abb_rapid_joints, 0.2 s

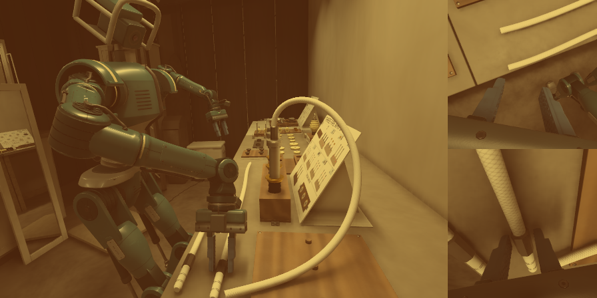R joints 69 57 -98 94 -122 80 -44, 439 -397 9, 0 -38 -93, 100 0 0, 31. L joints 47 116 -70 129 -79 45 -23, 292 423 163, 29 -19 -94, -54 -84 1, 48. Torso joints 415. Base. Camera 562 -882 388, -20 95 -23, 98 19 -7
T_ROB_R: MoveAbsJ [68.6,57.3,-98.2,93.9,-121.6,80.2,-44.2], vmax, fine, tool0;
T_ROB_R: g_MoveTo 31.1;
T_ROB_L: MoveAbsJ [47.4,116.3,-70.1,128.7,-78.9,45.0,-22.8], vmax, fine, tool0;
T_ROB_L: g_MoveTo 47.6;
Set_torso [415.4];
Set_base [0.0,0.0,0.0];

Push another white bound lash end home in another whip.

T_ROB_R: g_MoveTo 0.5;
